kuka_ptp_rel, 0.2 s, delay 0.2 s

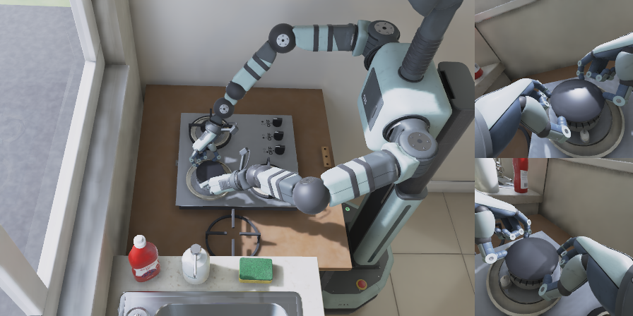R joints 89 10 32 63 -14 -8 -20, 601 3 88, -19 52 -83, 94 35 0, 29, tips 10 12 90, 12 71 91, 6 37 57, -9 35 51. L joints 88 27 50 93 12 38 -7, 578 71 88, 19 -51 -84, -94 -34 0, 29, tips 13 -11 91, 13 -68 91, 5 -37 62, -8 -34 56. Torso joints 827. Base. Camera 611 920 1429, -7 -58 -81, -100 3 6

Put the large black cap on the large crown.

R: PTP_REL {A1 -0.85, A2 -0.29, A3 -0.01, A4 -1.02, A5 -0.21, A6 -0.18, A7 -0.08}
R: GRIP(14.1)
L: PTP_REL {A1 -0.49, A2 -0.25, A3 -0.34, A4 -0.57, A5 -0.70, A6 -0.05, A7 -0.26}
L: GRIP(27.6)
